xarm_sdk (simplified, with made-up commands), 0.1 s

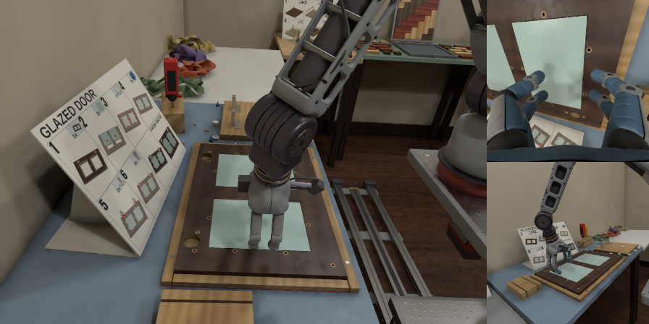R 737 132 900, 1 -30 -95, 0 95 -30, 70, tips 19 -43 147, 18 43 147, -18 43 147, -18 -43 147. Base. Camera 800 653 1356, -3 -85 -53, -100 0 5
arm.set_servo_cartesian([737.5, 131.7, 899.9, -162.3, 0.3, -179.6])
arm.set_gripper_position(475)
arm.move_thumb(18.5, -43.1, 146.7)
arm.move_index(18.4, 43.3, 146.7)
arm.move_middle(-18.4, 43.3, 146.5)
arm.move_ring(-18.4, -42.8, 146.6)
base.move(0.0, 0.0, 0.0)

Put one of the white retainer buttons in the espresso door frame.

arm.set_servo_cartesian([735.7, 125.2, 927.1, -163.9, 0.2, -179.6])
arm.set_gripper_position(380)
arm.move_thumb(18.5, -34.4, 146.7)
arm.move_index(18.4, 34.6, 146.7)
arm.move_middle(-18.4, 34.6, 146.6)
arm.move_ring(-18.4, -34.2, 146.7)
